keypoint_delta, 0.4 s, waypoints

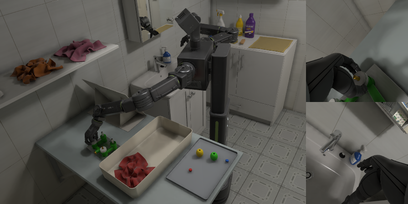R 185 831 2047, 0 100 0, -67 0 74, 81, tips 13 -10 103, 18 89 104, 3 90 105, -11 90 102, -24 88 86. L -470 976 1109, 1 100 0, 77 -1 64, 31, tips 14 -17 104, 20 -61 105, 5 -61 105, -8 -34 53, -18 -33 48. Base. Camera 1038, -6 55 83, 99 11 0

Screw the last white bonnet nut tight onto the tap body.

R500500499t500500500 L500501500497499462506500537t499481495i499509498m500508497r500500497l501500498 B500500500
